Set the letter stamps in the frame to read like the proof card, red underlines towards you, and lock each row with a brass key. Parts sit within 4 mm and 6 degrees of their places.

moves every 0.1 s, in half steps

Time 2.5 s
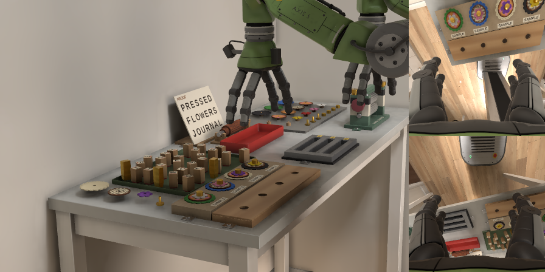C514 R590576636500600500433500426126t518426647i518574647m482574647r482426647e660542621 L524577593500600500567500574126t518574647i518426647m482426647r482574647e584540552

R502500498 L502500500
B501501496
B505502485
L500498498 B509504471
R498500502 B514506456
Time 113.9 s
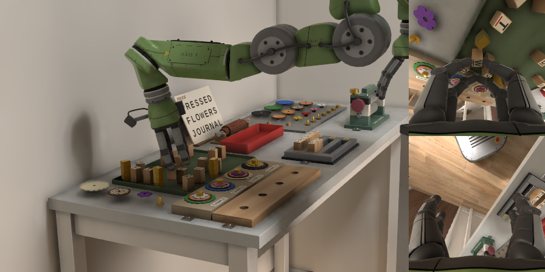C514 R625584678500600500400500504126t518426647i518574647m482574647r482426647e658550614 L479610628523597500499500600016t518516646i518484646m482494646r482506646e535545600

L508442501500504532500e560508485
Re500498500 L505452509501514530500e548510489
L499472524501532526500
L491490541502552518500
L488500557501572508500
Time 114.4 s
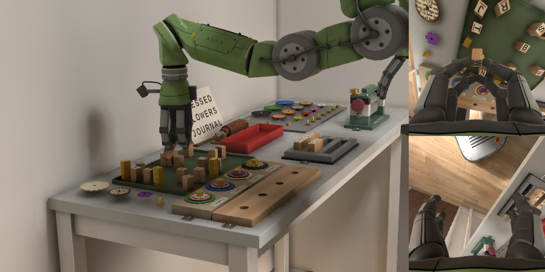C514 R626584678500600500400500504126t518426647i518574647m482574647r482426647e659550614 L478602635500600500528500596016t518516646i518484646m482494646r482506646e546548598

L488500571502584502500
L495500580500590500500
L503498585500594500500
L510498588502596500500
Re500498500 L520496591502596500500e481512544
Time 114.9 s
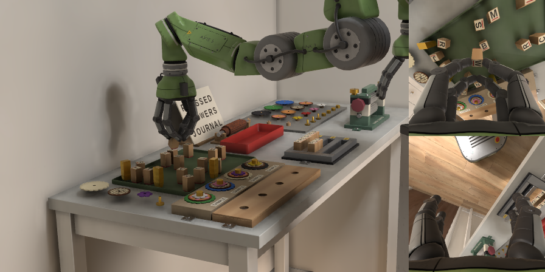C514 R625584678500600500400500504126t518426647i518574647m482574647r482426647e659550614 L478602657500600500590500543016t518516646i518484646m482494646r482506646e538549608

L528498592502596500500
L536498593502594500500
L544498592502594500500
L554496591502596500500
L561498587502596500500
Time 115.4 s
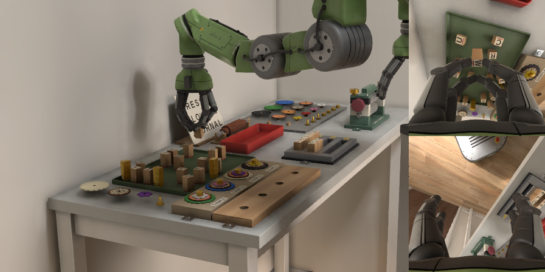C514 R625584678500600500400500504126t518426647i518574647m482574647r482426647e659549614 L490602682500600500591500458016t518516646i518484646m482494646r482506646e536551620

L569498582502596500500
L576498577502594498500e517508542
L582498572500594498500e520510540
L587498566500594500500
L592498559502596500500
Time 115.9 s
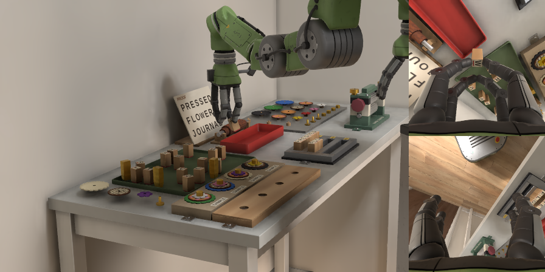C514 R625584678500600500400500504126t518426647i518574647m482574647r482426647e659550614 L511602701500600500526500404016t518516646i518484646m482494646r482506646e541552631

L595498551502596498500
L598498541500594498500
L599496533500594500500
L598498525502594500500
L598498519502594498500
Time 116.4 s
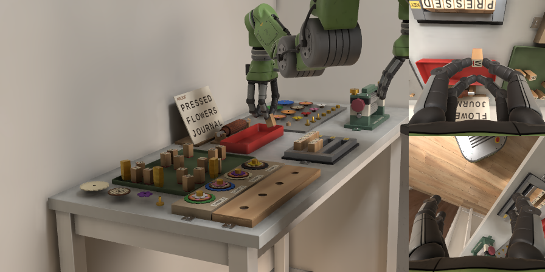C514 R626584678500600500400500504126t518426647i518574647m482574647r482426647e659550614 L537602711500600500443500418016t518516646i518484646m482494646r482506646e551554637

L598500509500596498500
L597498501500596500500
L593500492504596500500
L590500484510594501500e535536476
L583504475516594502500
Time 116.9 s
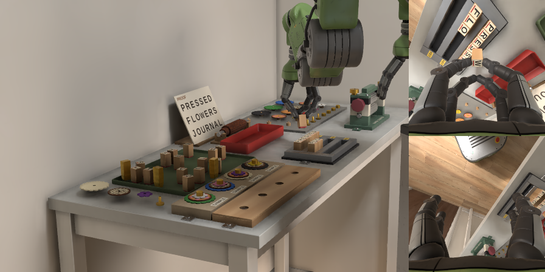C514 R626584678500600500400500504126t518426647i518574647m482574647r482426647e659550614 L559602711500600503402500482016t518516646i518484646m482494646r482506646e561559634

L574510470524590499500
L562514469529580495500
L546514471531564491500
L527512477527544489500
L512506485519524490500
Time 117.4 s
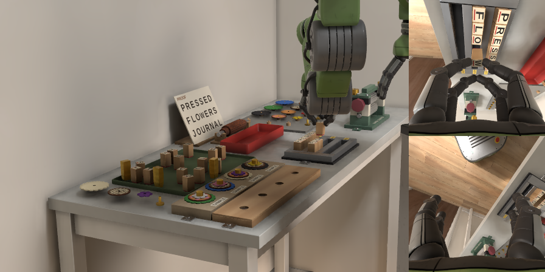C514 R626584678500600500400500504126t518426647i518574647m482574647r482426647e659550614 L574605704514596526412500547016t518516646i518484646m482494646r482506646e563572616

L505502492513510493500
hold
hold
L500498498500500498500
hold
